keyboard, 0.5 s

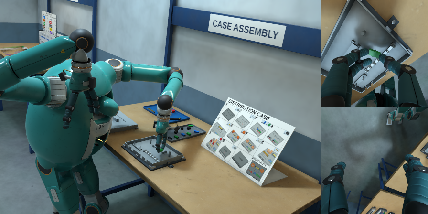R -213 399 943, 1 100 0, 38 0 92, 126, tips 0 -75 146, 12 74 147, -12 74 147. L 65 716 1387, -1 100 1, -25 0 -97, 18, tips 0 18 145, 12 -20 147, -12 -13 145. Base. Camera 780, 3 34 94, 100 -9 0

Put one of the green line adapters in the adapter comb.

L> a7 f13 s37 e20 x14
